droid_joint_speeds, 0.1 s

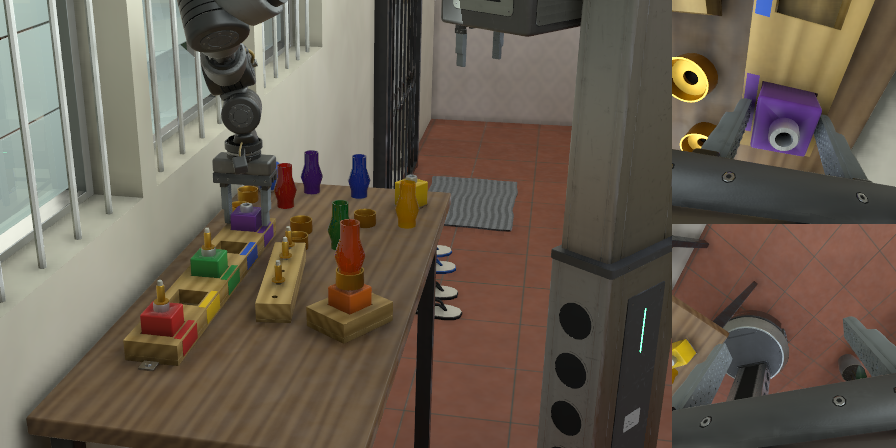R joints 91 46 -111 96 -70 -1 139, 515 -367 1057, 0 0 -100, 0 -100 0, 110. L joints 61 34 -102 75 -56 -15 76, 491 307 851, 0 0 -100, 80 60 0, 62. Torso joints 945. Base. Camera -908 1288 1511, 70 -61 -37, -65 -76 -1

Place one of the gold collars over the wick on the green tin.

[0.00, 0.00, 0.00, -0.01, 0.00, 0.00, 0.00, 0.00, 0.07, 0.05, 0.03, 0.14, -0.10, -0.02, 0.08, 0.44, 0.001, 0.000, 0.000, 0.00]
